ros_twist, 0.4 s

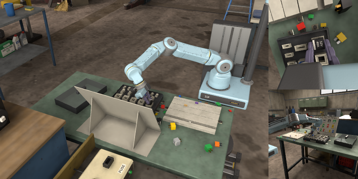R 550 -336 64, 1 56 -83, 100 -1 0, 27. Base. Camera 1688 81 941, -76 -34 -56, -41 91 -1

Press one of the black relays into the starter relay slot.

twist: {linear: {x: -0.001, y: -0.003, z: 0.014}, angular: {x: 0.00, y: 0.00, z: 0.00}}
gripper: {position: 0.000}
cmd_vel: {linear: {x: 0.000, y: 0.000}, angular: {z: 0.000}}
